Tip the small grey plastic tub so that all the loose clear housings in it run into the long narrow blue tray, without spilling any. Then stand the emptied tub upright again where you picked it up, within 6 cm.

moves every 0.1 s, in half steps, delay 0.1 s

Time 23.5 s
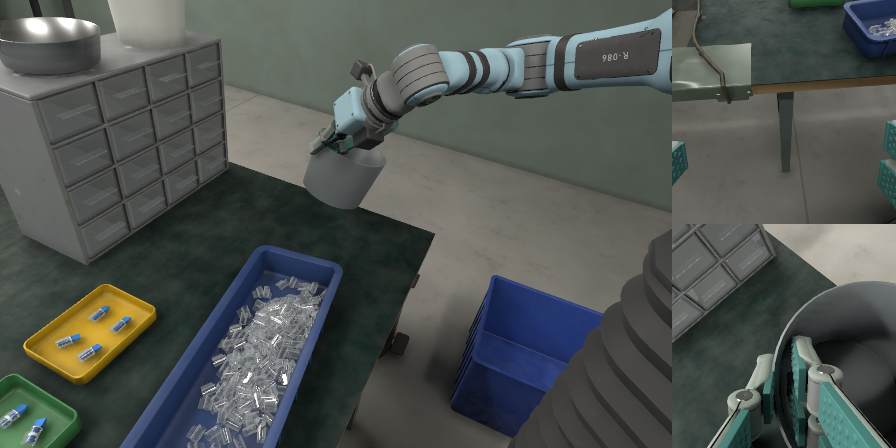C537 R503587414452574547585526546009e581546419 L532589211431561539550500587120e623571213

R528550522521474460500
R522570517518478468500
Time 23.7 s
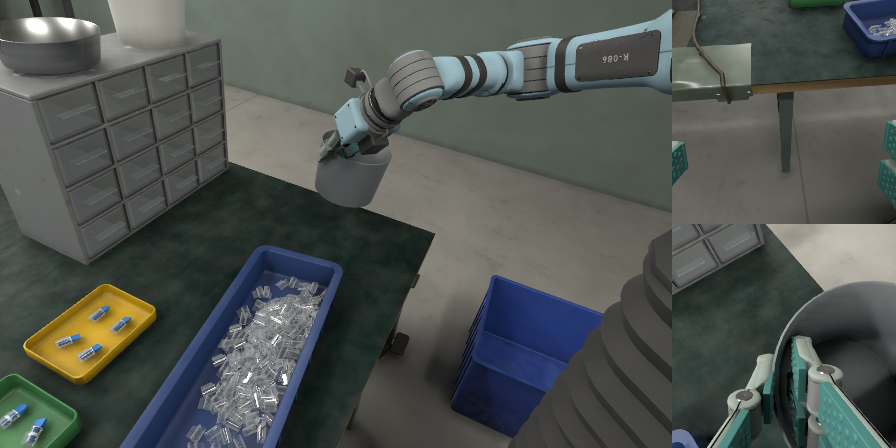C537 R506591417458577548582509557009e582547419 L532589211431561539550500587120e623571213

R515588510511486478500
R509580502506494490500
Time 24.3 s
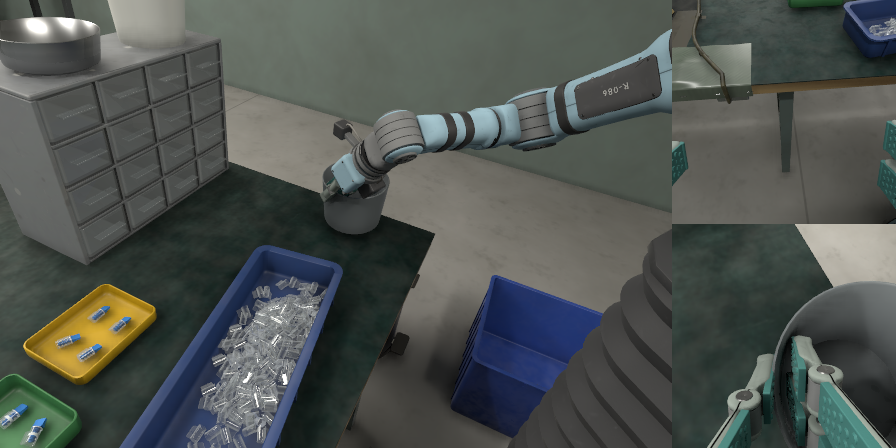C537 R508613419465579551576493564009e585563410 L532589211431561539550500587120e623571213

R500514500
R500506500
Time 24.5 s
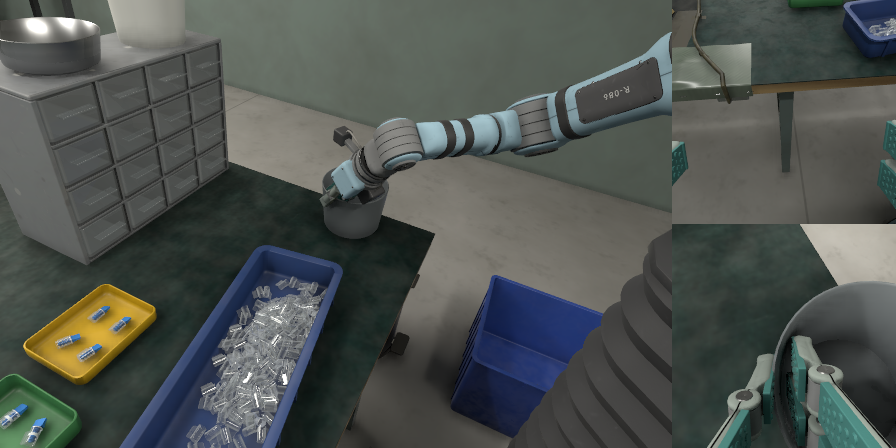C537 R509615419465578551576493564009e586565408 L532589211431561539550500587120e623571213

hold
R501500498
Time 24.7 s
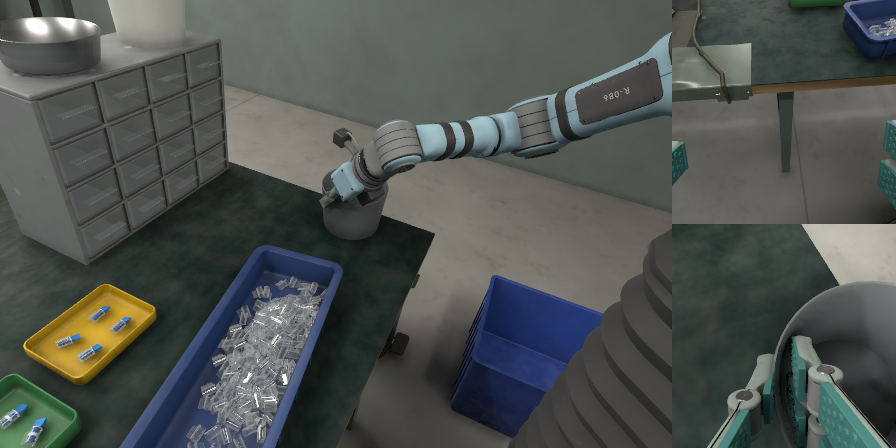C537 R508616419464578551576493564009e586565408 L532589211431561539550500587120e623571213

hold
R500500500500500500540
R500500500500500500540
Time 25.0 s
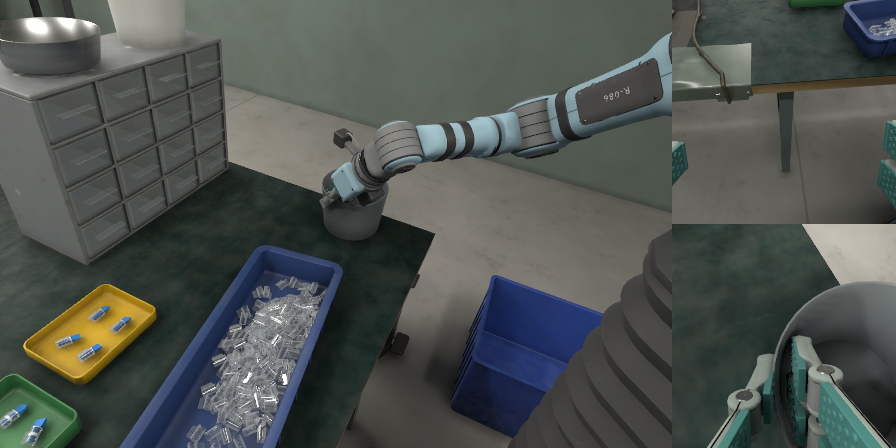C537 R509616419464578551576493564009e586566408 L532589211431561539550500587120e623571213

R500500500500500500540
R500500500500500500531
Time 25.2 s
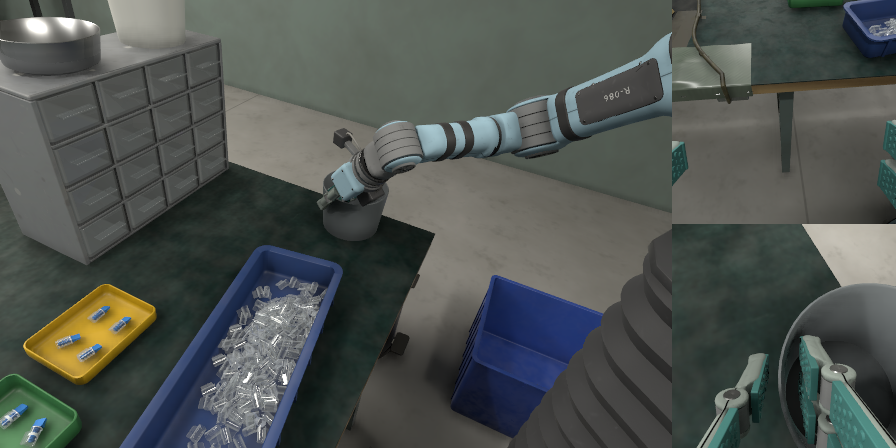C537 R509616419464578551576493564029e586566408 L532589211431561539550500587120e623571213

hold
hold
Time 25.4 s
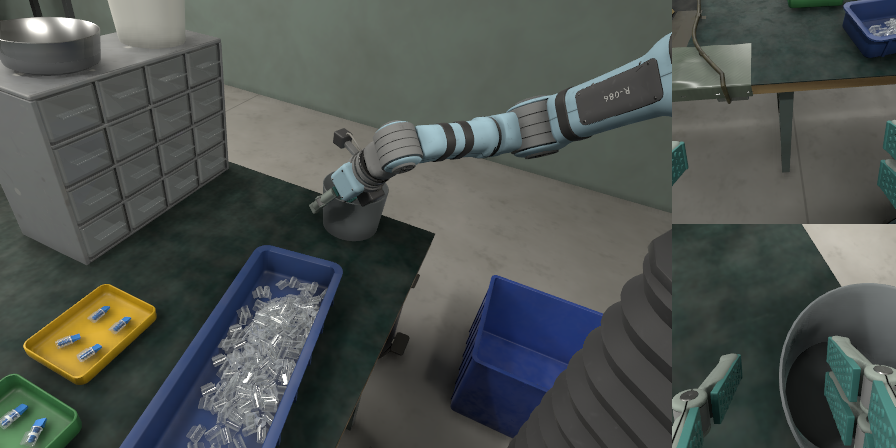C537 R509616419464578551576493564060e586566408 L532589211431561539550500587120e623571213

R503496497
R509476487
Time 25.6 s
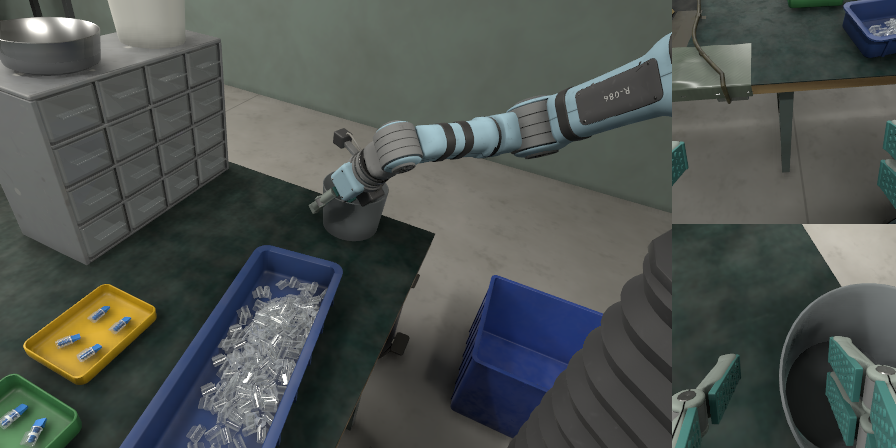C537 R508616419464578551576493564060e586566408 L532589211431561539550500587120e623571213

R518452473
R525432466
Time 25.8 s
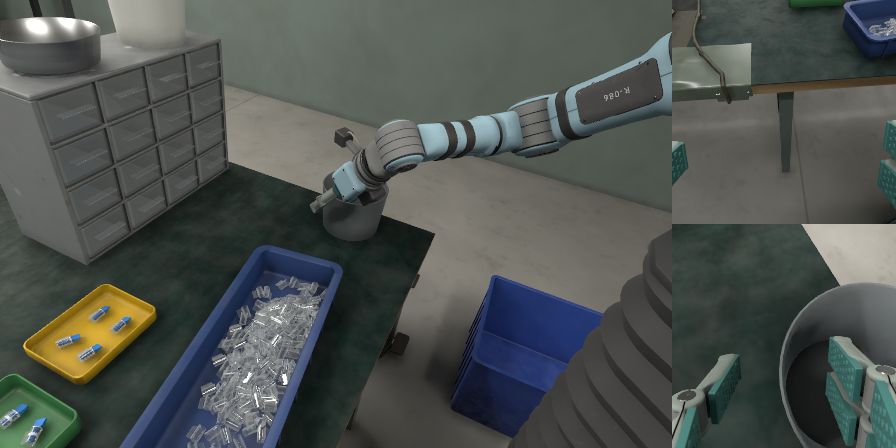C537 R509614418464578551576493564060e587565409 L532589211432561539550500587120e623571213

R527422463
R525418466
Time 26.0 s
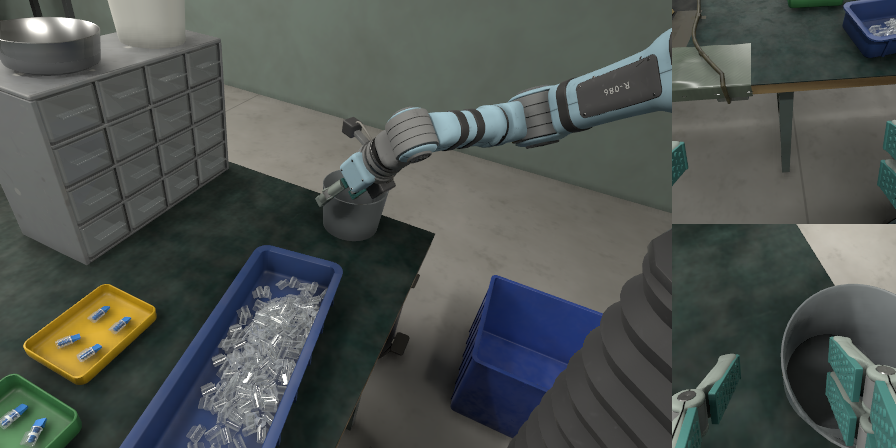C537 R512607414464578551576494564060e587561412 L532589211431561539550500587120e623571213

R521416470
R517420475
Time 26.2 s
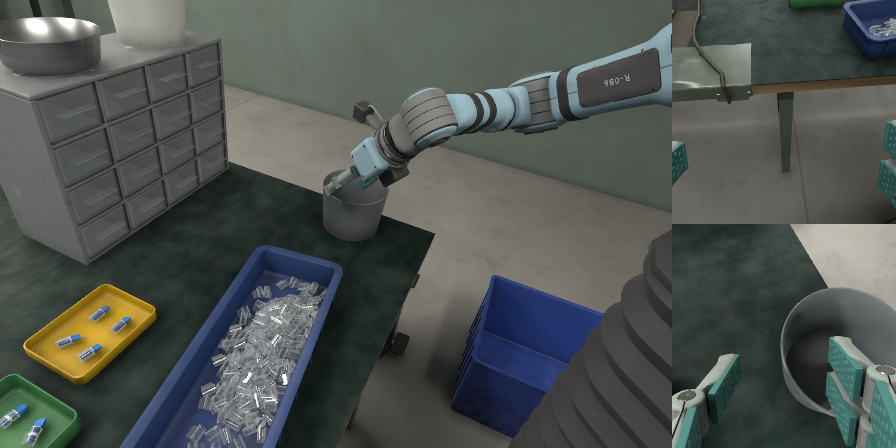C537 R515598410463578551576494564060e586557415 L532589211431561539550500587120e623571213

R513432482
R508460491
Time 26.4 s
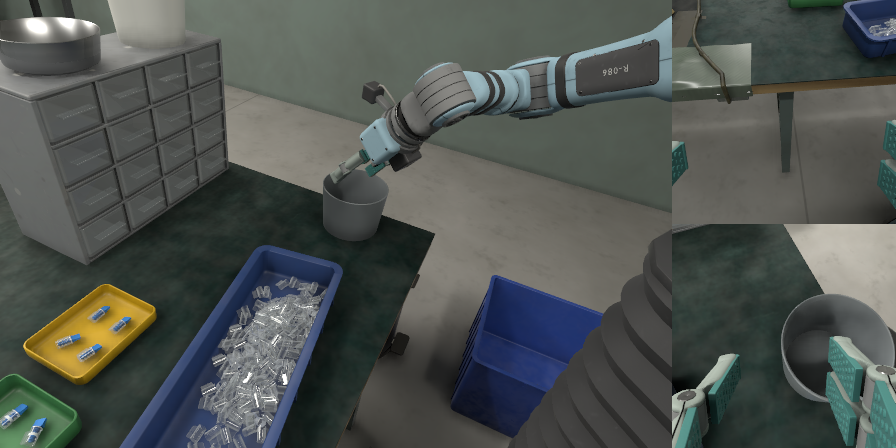C537 R517589407463578551576494565060e583552417 L532589211431561539550500587120e623571213

hold
hold
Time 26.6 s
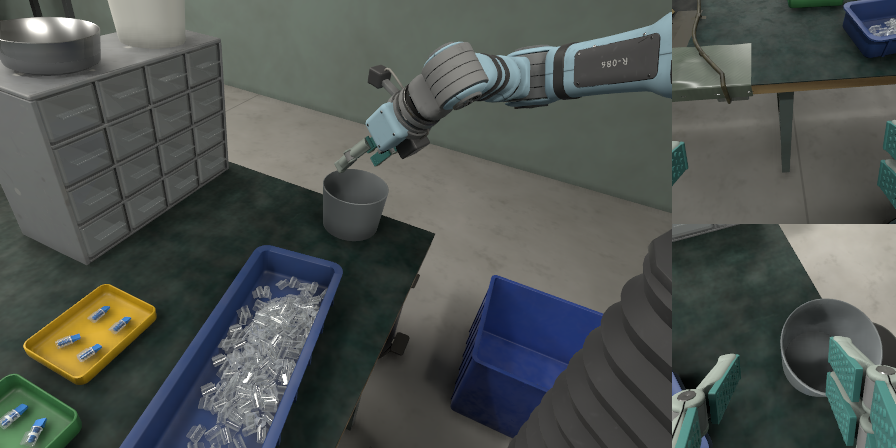C537 R518584406464578551576494564060e581549418 L532589211431561539550500587120e623571213

hold
hold
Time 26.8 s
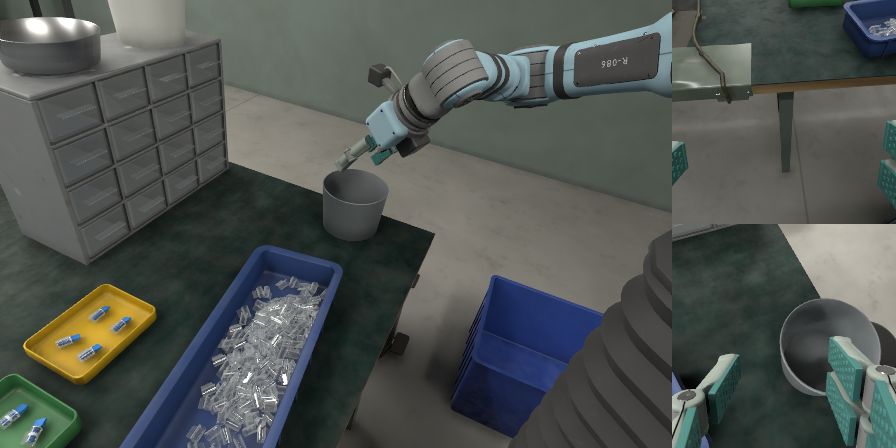C537 R518584406464578551576493564060e581549418 L532589211431561539550500587120e623571213

hold
hold
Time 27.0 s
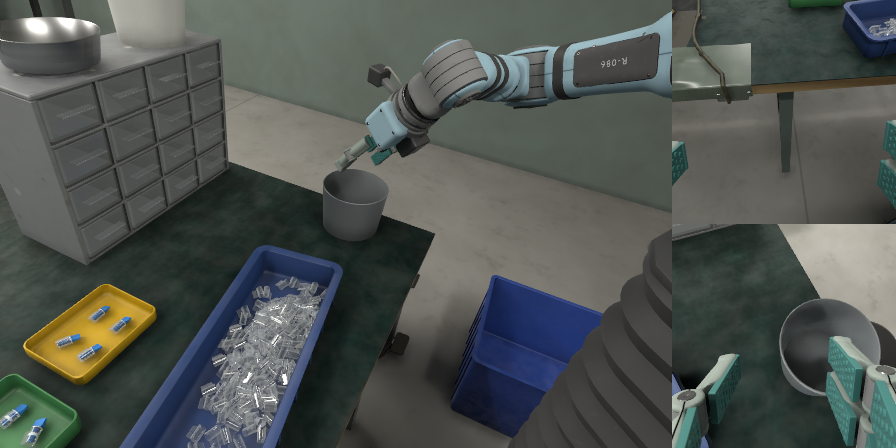C537 R518584406464578551576493564060e581549417 L532589211431561539550500587120e623571213

hold
hold
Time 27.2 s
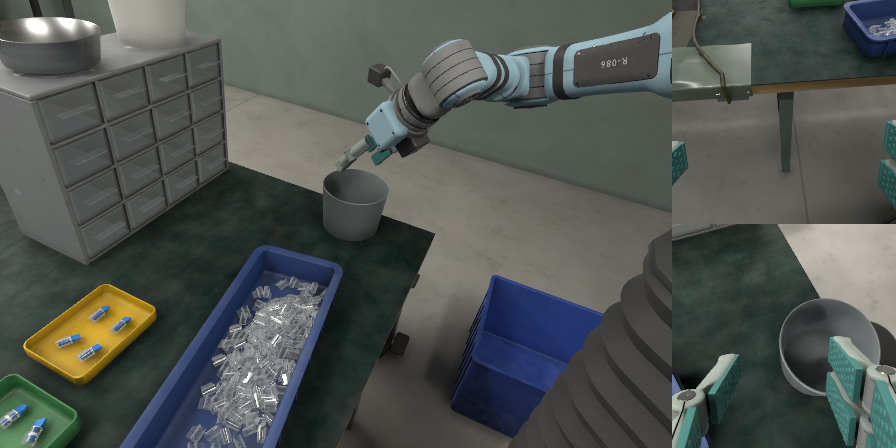C537 R518584406464578551576493564060e581549417 L532589211431561539550500587120e623571213

hold
hold
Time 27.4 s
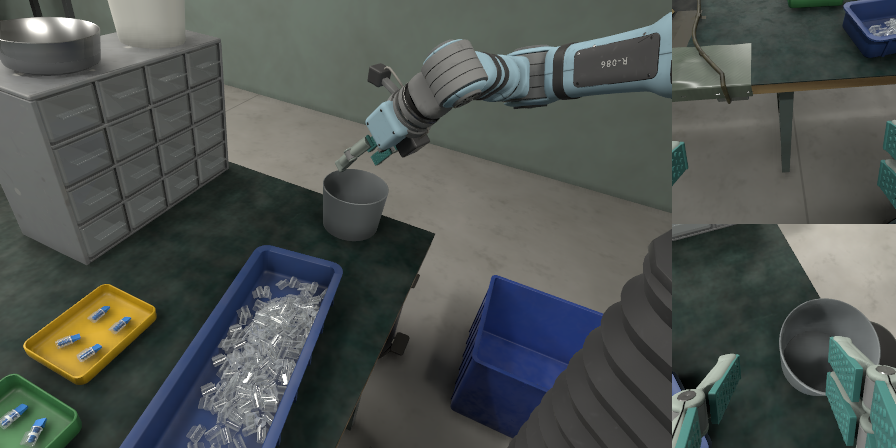C537 R518584406464578551576493564060e581549417 L532589211431561539550500587120e623571213

hold
hold
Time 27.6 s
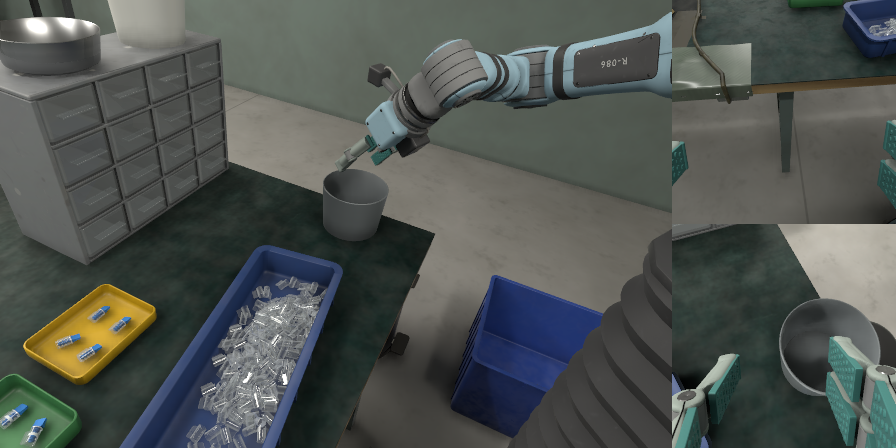C537 R518584406464578551576493564060e581549417 L532589211431561539550500587120e623571213

done
